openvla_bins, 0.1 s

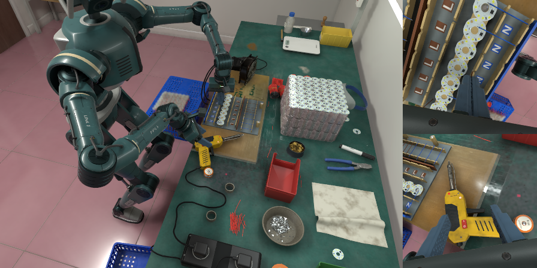R 15 14 1033, 59 39 71, 31 70 -64, 62. L 88 -149 1256, 0 69 72, -100 -4 4, 0. Base. Camera 868, 1 -68 -73

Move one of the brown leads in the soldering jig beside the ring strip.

128 128 128 128 128 128 145 133 129 127 127 112 110 6 128 128 128
